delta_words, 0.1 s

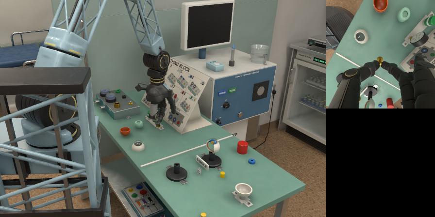R -17 665 1231, 3 100 6, 42 -6 91, 1, tips 0 -14 175, 30 102 174, 0 11 178, -30 94 176. Base. Camera 790, 0 45 89, 100 0 0

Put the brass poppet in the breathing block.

R left 45 up 5 away 54 tipaway 0 close 1t500510496i500506495m500484493r500500500 B500500500
